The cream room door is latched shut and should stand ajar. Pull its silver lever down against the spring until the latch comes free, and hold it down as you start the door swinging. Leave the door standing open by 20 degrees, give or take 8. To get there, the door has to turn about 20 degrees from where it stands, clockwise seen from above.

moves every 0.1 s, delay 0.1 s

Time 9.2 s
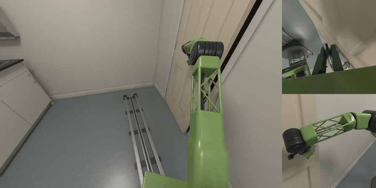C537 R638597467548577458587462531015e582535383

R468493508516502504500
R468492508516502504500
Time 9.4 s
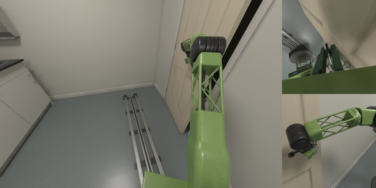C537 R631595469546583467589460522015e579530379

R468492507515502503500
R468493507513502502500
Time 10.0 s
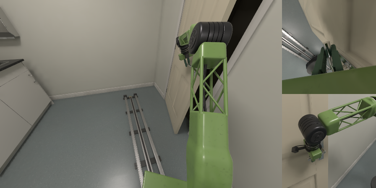C537 R612590473542590488591458499015e569516368

R482499504503499501500
R484499504503499500500
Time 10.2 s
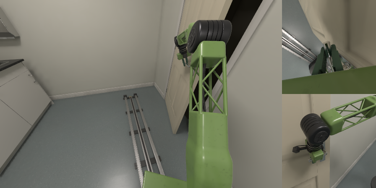C537 R607589474541591491591458494015e566514367

R487499504502499500500
R489500503501498500500
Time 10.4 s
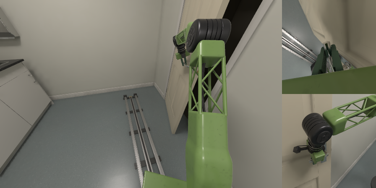C537 R604588475541591492590458492015e565514367

R492500503501498500500
R494500502501497500500
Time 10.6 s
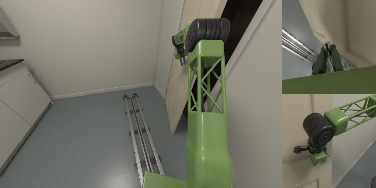C537 R603588475542591493590458490015e564514366

R497500502501497500500
R498500502501497500500
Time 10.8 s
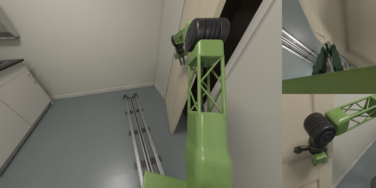C537 R601588475542591493590458489015e563513366

hold
hold
R500500502501496500500
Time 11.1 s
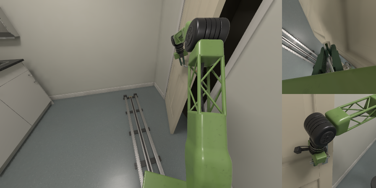C537 R601588475541591494590458489015e563513366

hold
hold
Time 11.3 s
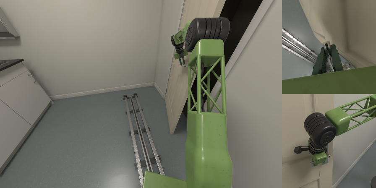C537 R601588475541591494590458489015e563513366

R500500500500500500500
hold
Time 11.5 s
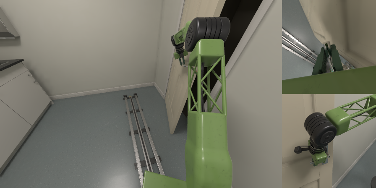C537 R601588475541591494590459489015e563513365

hold
hold
R500500500500499500536
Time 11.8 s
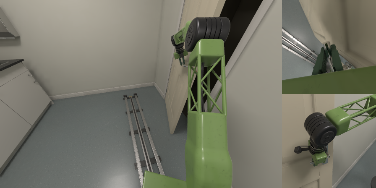C537 R601588475541591494590458488015e563513365

hold
hold
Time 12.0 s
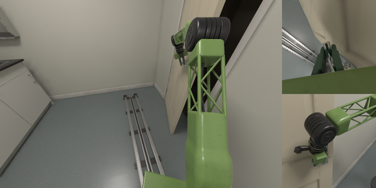C537 R601588475541591495590458489027e563513365

hold
hold
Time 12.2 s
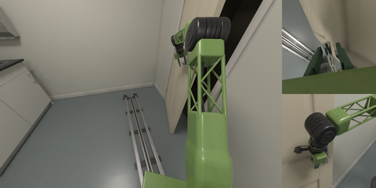C537 R601588475541591495590458489048e563513365

hold
hold
R497493501500498500500
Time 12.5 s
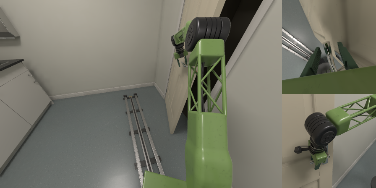C537 R601588475541591495590458489051e563513365

R493484502500497500500
R487471502
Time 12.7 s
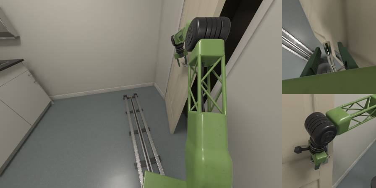C537 R600586476541591495591458491051e562512364

R483462503
R480456502
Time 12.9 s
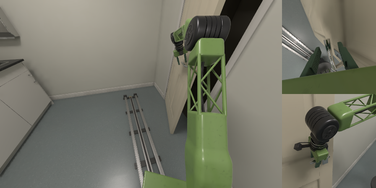C537 R597579476541591496591459492051e560511364

R481456502
R485462502
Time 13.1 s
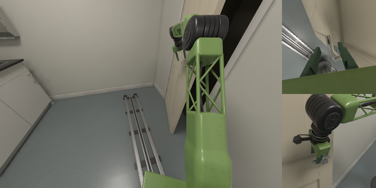C537 R594571477541591496591459492051e559511364

R488471501
R493483501
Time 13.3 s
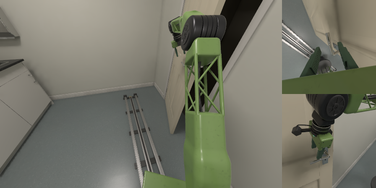C537 R590562477541591496591459492051e558511364

hold
hold
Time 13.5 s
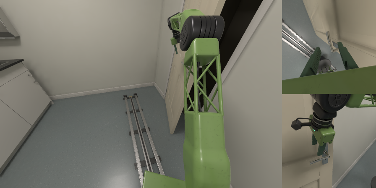C537 R588558477541591496591459492051e557512365

hold
hold
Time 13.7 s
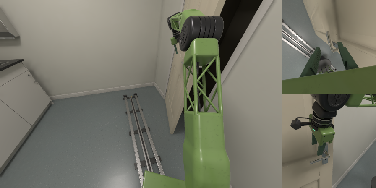C537 R588558477541591496591459492051e557512365

hold
hold
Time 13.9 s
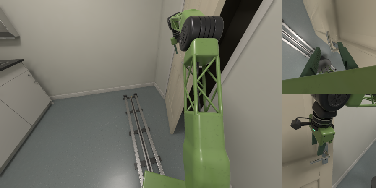C537 R588558477541591496591458492051e557512365

hold
hold
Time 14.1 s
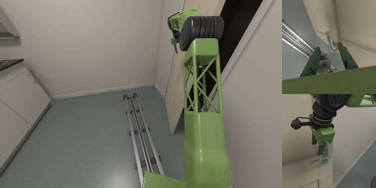C537 R588558477541591496591458492051e557512365

hold
hold
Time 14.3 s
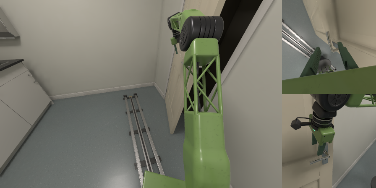C537 R588558477541591496591458492051e557512365

done
